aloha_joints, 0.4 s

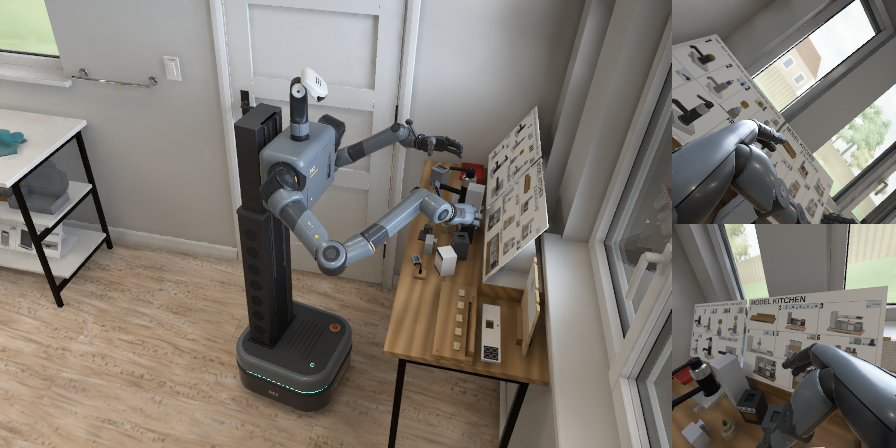R joints 55 37 -40 100 73 -56 53, 616 69 1075, -25 66 -71, 93 36 1, 96, tips 17 -12 122, 29 105 124, 6 106 125, -18 106 121. L joints -21 26 39 131 101 -42 41, 473 384 1122, 52 -85 8, -84 -53 -11, 96, tips 17 13 122, 29 -106 124, 6 -107 125, -18 -107 121. Torso joints 649. Base. Camera 869 -1564 2240, -32 73 -61, 91 41 2
[-0.365, 0.460, 0.674, 2.294, 1.759, -0.729, 0.721, 1.00, 0.017, 0.013, 0.122, 0.029, -0.106, 0.124, 0.006, -0.107, 0.125, -0.018, -0.107, 0.121, 0.960, 0.647, -0.696, 1.740, 1.267, -0.970, 0.917, 1.00, 0.017, -0.012, 0.122, 0.029, 0.105, 0.124, 0.006, 0.106, 0.125, -0.018, 0.106, 0.121, 0.649, 0.000, 0.000, 0.000]

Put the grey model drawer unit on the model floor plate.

[-0.366, 0.459, 0.675, 2.295, 1.761, -0.730, 0.720, 1.00, 0.017, 0.013, 0.122, 0.029, -0.106, 0.124, 0.006, -0.107, 0.125, -0.018, -0.107, 0.121, 0.916, 0.555, -0.753, 1.550, 1.267, -0.863, 0.749, 0.80, 0.017, 0.001, 0.124, 0.028, 0.091, 0.125, 0.006, 0.092, 0.125, -0.016, 0.092, 0.121, 0.649, 0.000, 0.000, 0.000]
